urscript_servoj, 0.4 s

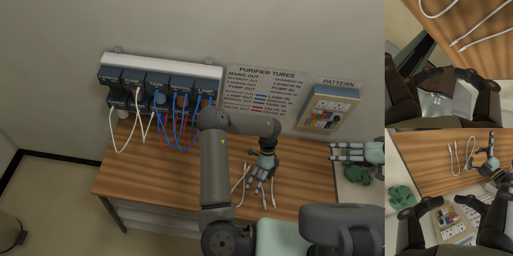R joints 134 62 -104 125 -73 32 74, 450 -199 400, 15 37 -92, 1 93 38, 18, tips 0 -18 129, 23 100 132, 0 17 130, -23 102 129. L joints 111 17 -129 98 -48 43 -44, 437 49 164, -43 -18 -88, 75 -62 -24, 18, tips 0 19 129, 23 -103 129, 0 -17 131, -23 -103 129. Torso joints 773. Base. Camera -132 293 1329, 56 8 -83, 17 -98 2
servoj([2.3438, 1.0827, -1.8220, 2.1759, -1.2705, 0.5614, 1.2874]) # right
rq_move(219) # right
set_thumb([0.000, -0.018, 0.129]) # right
set_index([0.023, 0.100, 0.132]) # right
set_middle([0.000, 0.017, 0.130]) # right
set_ring([-0.023, 0.102, 0.129]) # right
servoj([1.9372, 0.2888, -2.2469, 1.7045, -0.8342, 0.7461, -0.7691]) # left
rq_move(219) # left
set_thumb([0.000, 0.019, 0.129]) # left
set_index([0.023, -0.103, 0.129]) # left
set_middle([0.000, -0.017, 0.131]) # left
set_ring([-0.023, -0.103, 0.129]) # left
set_torso([0.773])
set_base([0.000, 0.000, 0.0000])

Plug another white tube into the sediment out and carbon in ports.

servoj([2.3413, 1.0840, -1.8231, 2.1779, -1.2680, 0.5584, 1.2877]) # right
set_index([0.023, 0.103, 0.128]) # right
set_ring([-0.023, 0.103, 0.129]) # right
servoj([1.8859, 0.1243, -2.2577, 1.6310, -0.8548, 0.6577, -0.9923]) # left
rq_move(218) # left
set_torso([0.774])
